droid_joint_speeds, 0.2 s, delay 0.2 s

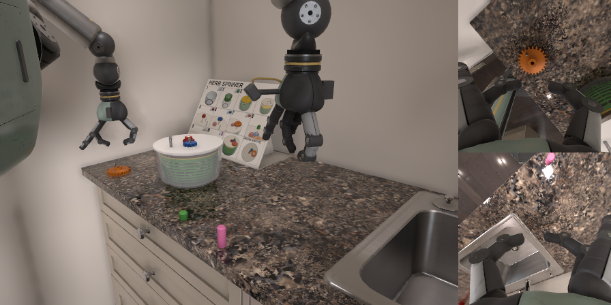R joints 120 -3 -119 75 -68 38 75, 563 41 200, -2 1 -100, -4 100 1, 30, tips 0 -25 129, 23 103 129, 0 22 131, -23 102 130. L joints 33 134 -73 128 -45 12 -87, 163 577 95, 0 0 -100, 100 -4 0, 41, tips 0 30 129, 23 -102 130, 0 -28 131, -23 -99 132. Torso joints 798. Base. Camera 350 -475 386, 16 94 -31, 98 -18 -2

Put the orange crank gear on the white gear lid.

[0.00, 0.01, 0.01, 0.02, 0.00, -0.01, 0.01, 0.76, 0.000, 0.000, 0.000, 0.000, 0.000, 0.000, 0.000, 0.000, 0.000, 0.000, 0.000, 0.000, -0.02, -0.10, -0.08, -0.05, 0.07, -0.09, -0.04, 0.68, 0.000, 0.000, 0.000, 0.000, 0.000, 0.000, 0.000, 0.000, 0.000, 0.000, 0.000, 0.000, 0.000, 0.000, 0.000, 0.00]
